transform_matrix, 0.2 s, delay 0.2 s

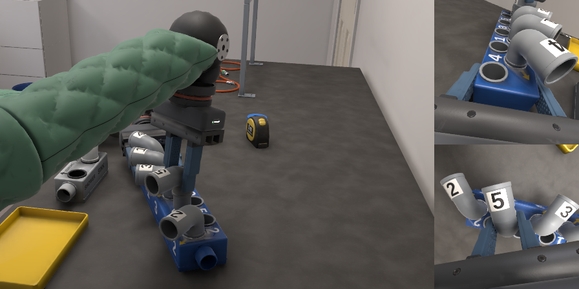R 674 -702 111, -17 0 -99, 4 100 0, 30. L 786 -529 31, -46 -84 -28, -88 48 0, 75. Camera 189 -1194 461, 70 60 -39, 66 -75 4
right matrix: -0.985 0.045 -0.168 0.674 0.045 0.999 0.003 -0.702 0.168 -0.005 -0.986 0.111; gripper: 0.030
left matrix: -0.135 -0.876 -0.464 0.786 -0.243 0.483 -0.841 -0.529 0.960 -0.001 -0.278 0.031; gripper: 0.075

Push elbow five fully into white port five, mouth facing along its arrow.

right matrix: -0.984 0.054 -0.168 0.674 0.054 0.999 0.005 -0.702 0.168 -0.004 -0.986 0.097; gripper: 0.000
left matrix: -0.136 -0.875 -0.464 0.786 -0.246 0.484 -0.840 -0.529 0.960 0.000 -0.281 0.028; gripper: 0.065
